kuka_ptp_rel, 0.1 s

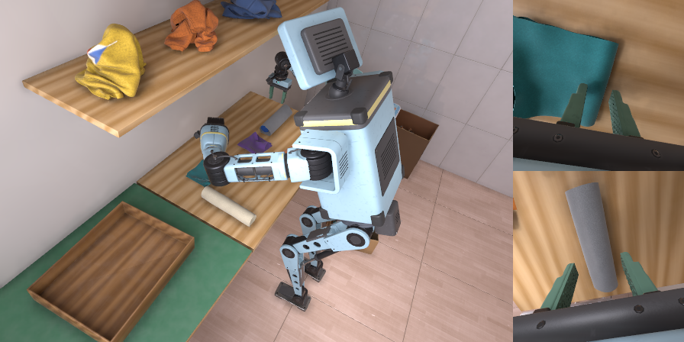R joints 89 56 -56 106 -103 104 134, 491 -328 163, 0 0 -100, 100 1 0, 59. L joints 96 27 -85 83 71 -86 57, 545 142 29, -1 4 -100, -1 -100 -4, 31. Torso joints 398. Base. Camera -139 1115 1149, 31 -65 -69, -85 -51 10

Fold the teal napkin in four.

L: PTP_REL {A1 -0.19, A2 -0.09, A3 -0.04, A4 -0.19, A5 -0.16, A6 0.18, A7 -0.07}
